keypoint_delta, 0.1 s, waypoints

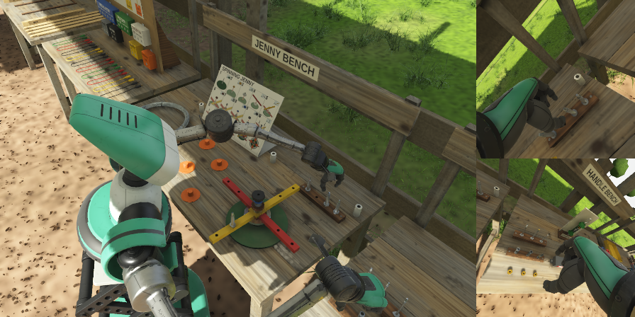R 280 798 377, 1 100 0, 95 0 31, 42, tips 15 7 125, 15 86 125, 6 43 74, -10 41 65, -21 39 59. L 350 951 893, 1 100 2, -92 2 -39, 24, tips 15 -19 124, 15 -74 126, 6 -43 74, -10 -40 66, -21 -39 59. Base. Camera 1081, 0 67 74, 100 0 0

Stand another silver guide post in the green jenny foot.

R499499499506500502497500499t500500500i500500500m500500500r500500500l499500500 L502512501498501499506500502t500500500i500500500m500500500r500500499l500500500 B500500500
